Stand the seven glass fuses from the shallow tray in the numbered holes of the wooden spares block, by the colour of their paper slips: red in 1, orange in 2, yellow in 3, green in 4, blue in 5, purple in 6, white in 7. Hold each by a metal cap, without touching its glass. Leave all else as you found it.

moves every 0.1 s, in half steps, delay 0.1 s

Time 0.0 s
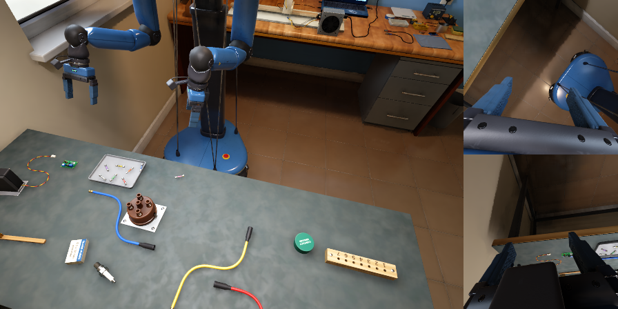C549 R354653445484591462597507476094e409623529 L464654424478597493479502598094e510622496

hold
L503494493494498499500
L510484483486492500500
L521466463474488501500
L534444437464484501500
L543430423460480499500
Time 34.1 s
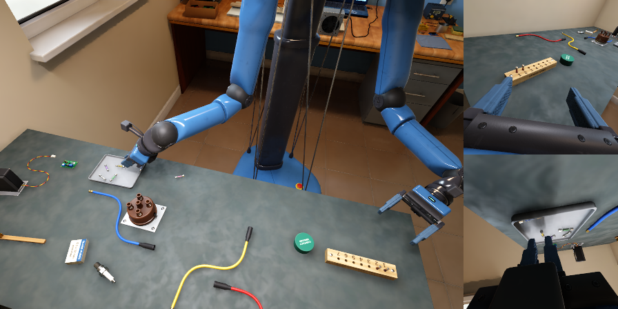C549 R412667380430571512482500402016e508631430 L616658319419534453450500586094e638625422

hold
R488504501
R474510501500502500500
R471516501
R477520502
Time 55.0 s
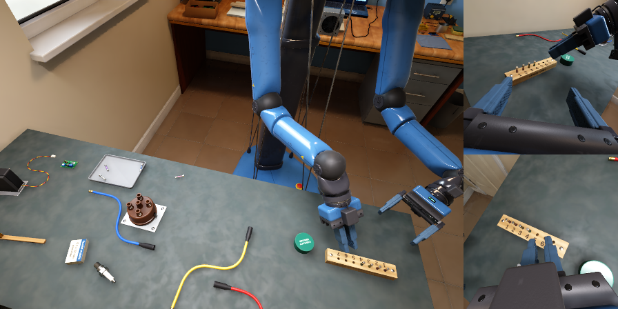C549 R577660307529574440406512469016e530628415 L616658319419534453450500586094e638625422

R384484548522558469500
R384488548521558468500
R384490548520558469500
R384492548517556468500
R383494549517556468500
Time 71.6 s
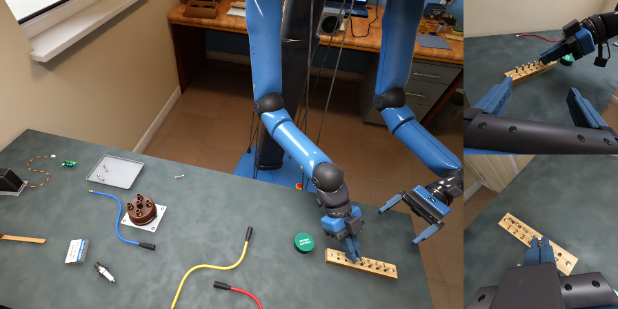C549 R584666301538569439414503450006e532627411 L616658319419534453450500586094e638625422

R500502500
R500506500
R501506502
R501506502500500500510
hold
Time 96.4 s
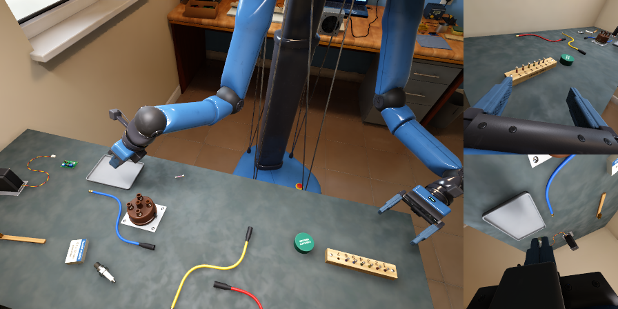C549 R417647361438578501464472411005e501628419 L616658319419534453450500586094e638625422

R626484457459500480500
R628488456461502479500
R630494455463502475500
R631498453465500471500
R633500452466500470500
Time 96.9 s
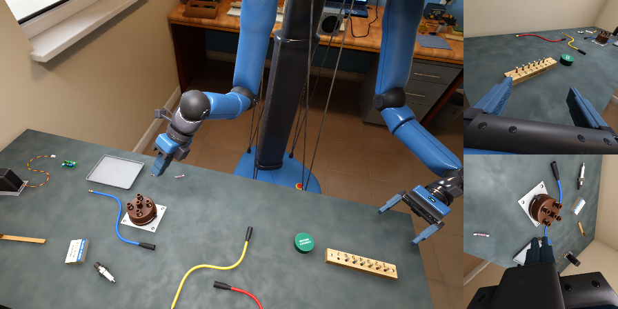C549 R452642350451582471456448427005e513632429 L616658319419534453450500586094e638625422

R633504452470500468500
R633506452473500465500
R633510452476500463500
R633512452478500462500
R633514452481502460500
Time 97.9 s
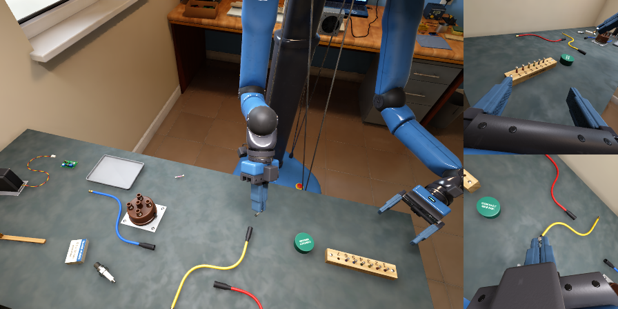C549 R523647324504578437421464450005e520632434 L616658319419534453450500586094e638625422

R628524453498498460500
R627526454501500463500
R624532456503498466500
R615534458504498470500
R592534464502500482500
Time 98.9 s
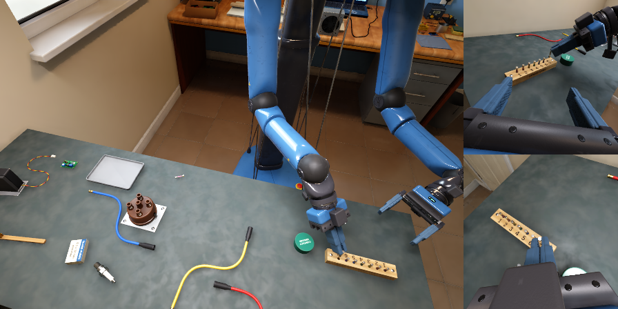C549 R574662304536569437414500450005e528629416 L616658319419534453450500586094e638625422

R500500500
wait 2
R500504500
R502508499
R500510500
R500508500
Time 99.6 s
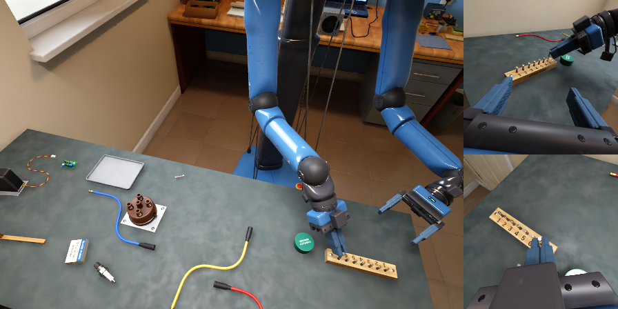C549 R575664304536569437413500450005e528629416 L616658319419534453450500586094e638625422

R500508500
R500506500
R500504500
hold
hold
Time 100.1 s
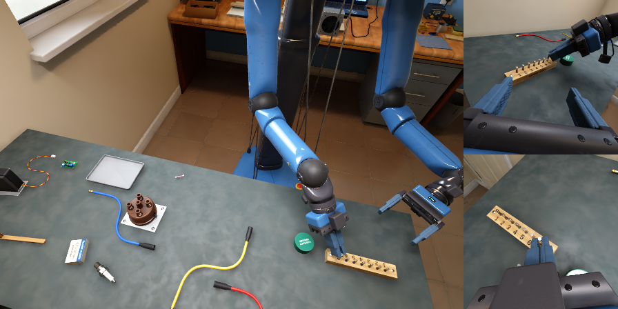C549 R575666304536569437414500450005e528629416 L616658319419534453450500586094e638625422

hold
R500502500
R500506500
R500506500
R500504500500500500511
R498502501
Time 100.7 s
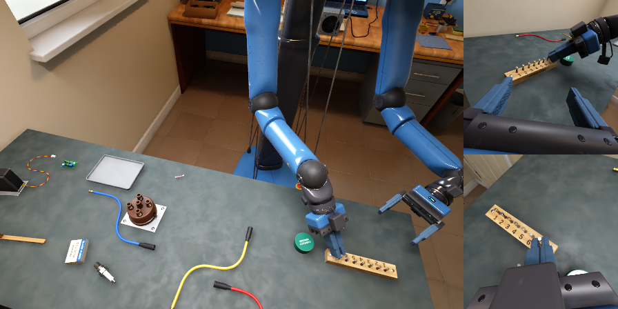C549 R575667304536569437414500450005e528629416 L616658319419534453450500586094e638625422

hold
hold
hold
R500500500
hold
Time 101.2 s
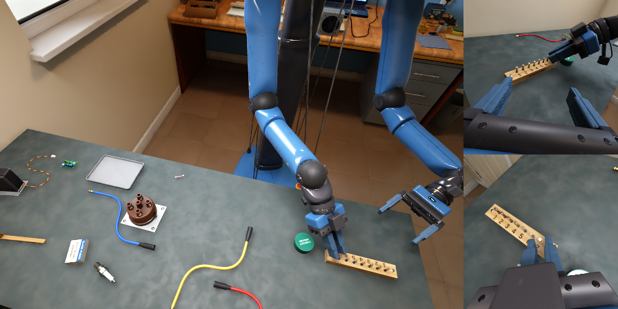C549 R575667304537569437414500450016e528629416 L616658319419534453450500586094e638625422

hold
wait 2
R501502502
hold
hold
R498480504
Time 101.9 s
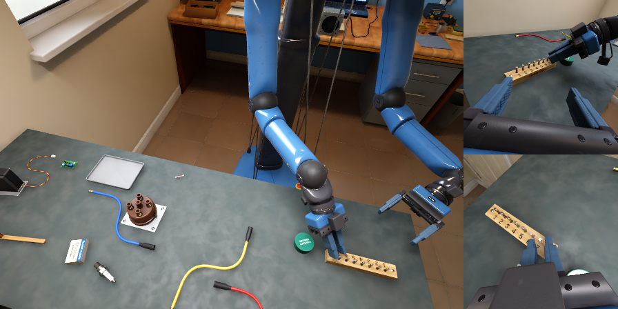C549 R575667304536569437413500450017e528629416 L616658319419534453450500586094e638625422

R495456511501500502540
R486430525507498503540
R476412542515498507540
R468408552521498512540
R466418556523500515540
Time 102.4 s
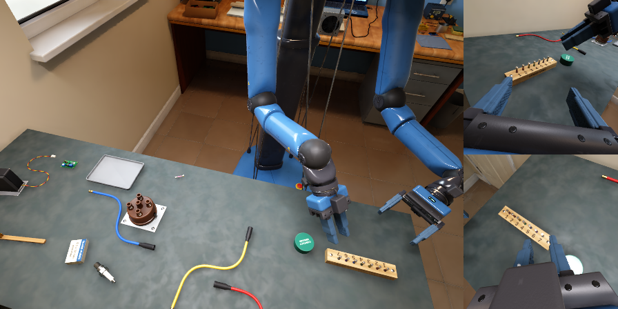C549 R571651311534575443414500449038e527629418 L616658319419534453450500586094e638625422

R472442544521502512540
R482466527517502510538
R492484513
R498494504504500502500
hold
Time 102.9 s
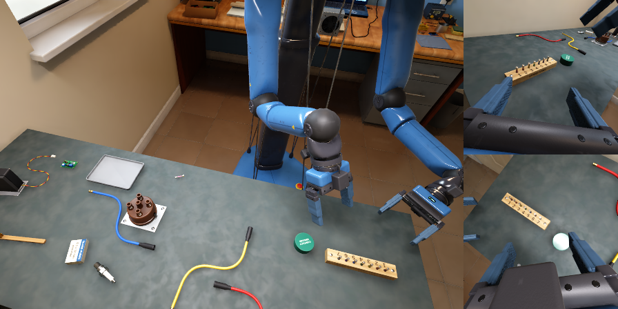C549 R566639320527584454414500450094e528628414 L616658319419534453450500586094e638625422

hold
hold
hold
hold
hold
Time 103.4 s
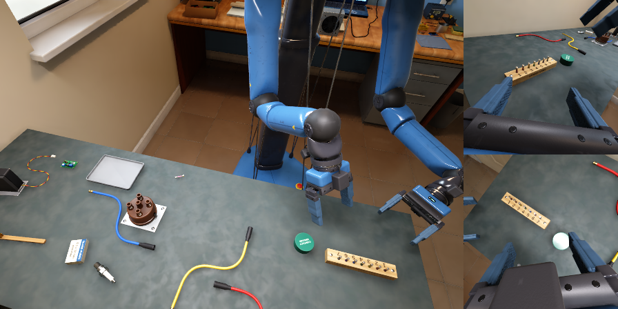C549 R566639319527585454414500450094e528628413 L616658319419534453450500586094e638625422

hold
hold
hold
hold
hold
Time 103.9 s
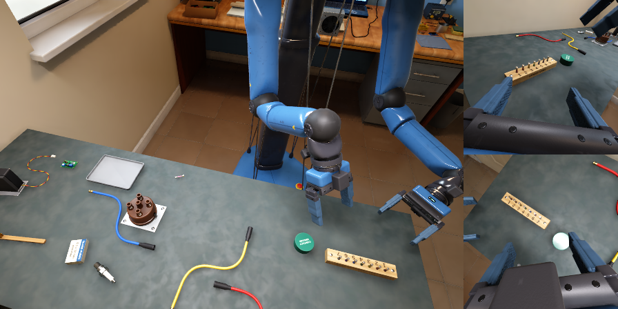C549 R566639319527585454414500450094e528628413 L616658319419534453450500586094e638625422

done
